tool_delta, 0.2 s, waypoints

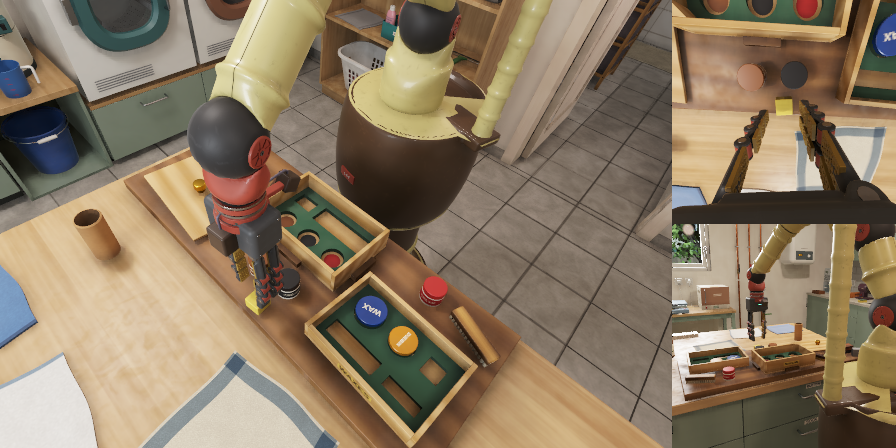R -89 525 326, 1 100 1, 78 0 -62, 47. Camera 1505, 6 76 65, 100 -8 0

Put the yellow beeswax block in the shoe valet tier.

R501500506500499500500
